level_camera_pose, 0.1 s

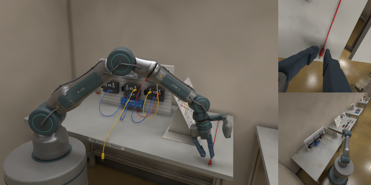R 339 550 804, 30 95 -11, 89 -32 -34, 20. Base. Camera 593, 1 31 95, 100 -3 0
R585637451530595489589468466020 B500500500

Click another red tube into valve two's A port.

R586642450530595488587468463020
